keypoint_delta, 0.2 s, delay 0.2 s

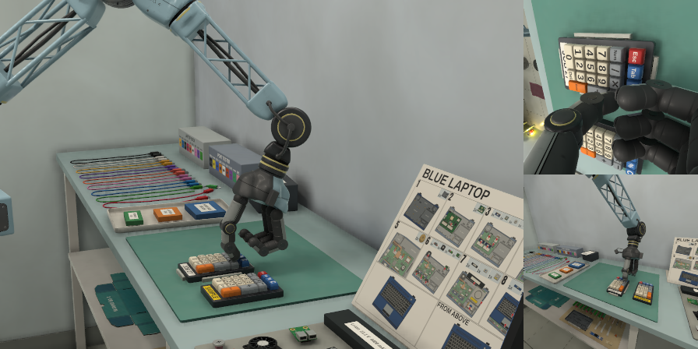R -56 507 1424, -41 90 -14, 85 43 29, 0, tips 0 -1 175, 30 14 132, 0 15 132, -30 14 132. Camera 561, 0 24 97, 100 1 0

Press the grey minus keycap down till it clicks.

R502494502499501500499501500t500501501i500500500m500500500r500501500
